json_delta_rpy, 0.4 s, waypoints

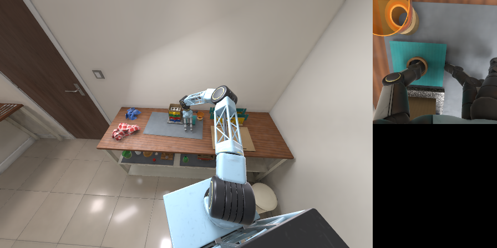R 861 -152 813, -3 -17 -99, -90 43 -4, 44, tips 0 -34 176, 30 125 157, 0 33 178, -30 121 160. Camera 14 178 1780, 63 -22 -74, -32 -95 0

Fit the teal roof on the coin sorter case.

{"arm": {"position": {"x": -14.4, "y": 3.5, "z": 34.3}, "rotation": {"roll": 0.0, "pitch": 0.3, "yaw": -0.2}, "grip": 0.16, "thumb": {"thumb_x": 0.0, "thumb_y": 30.0, "thumb_z": -11.3}, "index": {"index_x": 0.0, "index_y": -11.1, "index_z": 8.9}, "middle": {"middle_x": 0.0, "middle_y": -44.5, "middle_z": -19.6}, "ring": {"ring_x": 0.0, "ring_y": -10.1, "ring_z": 7.4}}}
